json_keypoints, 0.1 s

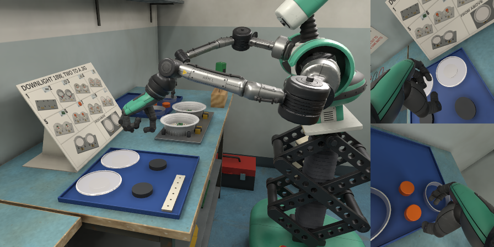R 695 -172 850, 0 0 -100, 73 -69 0, 49, tips 15 17 124, 23 81 126, 6 79 125, -10 40 66, -21 39 59. L 592 469 904, -1 0 -100, -98 -18 1, 14, tips 17 -26 106, 18 -68 108, 6 -44 74, -10 -40 66, -21 -39 59. Base. Camera 279 1168 1229, 22 -91 -36, -97 -24 0
{"right": {"points": [695.1, -172.0, 970.4, 669.8, -148.9, 850.3, 719.7, -196.0, 850.4], "thumb": [15.1, 16.5, 124.2], "index": [23.5, 81.2, 125.6], "middle": [6.5, 79.2, 125.4], "ring": [-9.8, 40.1, 65.5], "little": [-20.9, 39.3, 59.0]}, "left": {"points": [592.3, 469.5, 1023.8, 574.5, 466.1, 903.9, 608.5, 472.1, 903.7], "thumb": [17.3, -26.4, 106.3], "index": [17.7, -68.1, 107.7], "middle": [6.1, -43.5, 74.2], "ring": [-9.7, -40.3, 65.8], "little": [-21.1, -39.3, 59.4]}, "base": [0.0, 0.0, 0.000]}

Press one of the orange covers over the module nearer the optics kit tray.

{"right": {"points": [698.5, -165.3, 964.5, 673.2, -140.5, 844.3, 724.5, -191.0, 844.6], "thumb": [15.1, 13.9, 124.2], "index": [23.7, 80.4, 125.6], "middle": [6.5, 80.3, 125.3], "ring": [-9.9, 40.6, 66.3], "little": [-21.4, 39.4, 59.4]}, "left": {"points": [591.9, 469.4, 1024.0, 574.1, 465.6, 904.1, 608.1, 471.6, 903.9], "thumb": [17.2, -25.7, 106.0], "index": [17.3, -68.3, 107.5], "middle": [6.1, -43.4, 73.7], "ring": [-9.8, -40.3, 65.3], "little": [-20.8, -39.4, 59.4]}, "base": [0.0, -0.1, 0.000]}
